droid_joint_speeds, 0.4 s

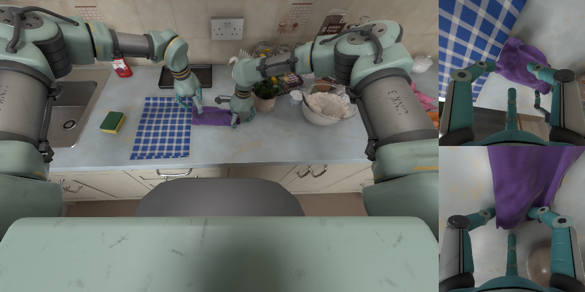R joints 94 15 -122 80 118 -70 112, 550 -86 925, 1 -1 -100, 86 -50 2, 63, tips 0 -39 147, 34 20 146, -34 20 147. L joints 98 22 -117 82 -95 69 8, 575 100 990, 5 -14 -99, 88 -46 11, 61, tips 0 38 147, 34 -19 146, -34 -19 147. Torso joints 467. Base. Head 0 60. Camera 95 0 1485, 50 0 -87, 0 -100 0

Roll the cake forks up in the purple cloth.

[-0.01, 0.00, 0.00, -0.01, 0.00, 0.00, -0.01, 0.66, 0.000, 0.012, 0.000, -0.009, -0.005, 0.000, 0.012, -0.007, 0.000, 0.00, 0.00, 0.00, -0.01, 0.00, 0.00, 0.00, 0.56, 0.000, 0.000, 0.000, 0.000, 0.000, 0.000, 0.000, 0.000, 0.000, 0.000, 0.000, 0.000, 0.000, 0.00, 0.00]
